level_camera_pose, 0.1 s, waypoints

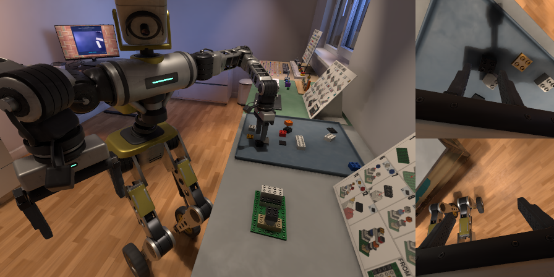R -211 295 251, 0 100 0, -70 0 -71, 110. L 236 456 797, 0 100 0, -14 0 99, 48. Base. Camera 520, 0 51 86, 100 -1 0
R447574313500600500430500429110 L559614449500600500486500599048 B500500500

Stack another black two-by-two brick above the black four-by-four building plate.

L559617451500600500489500599048
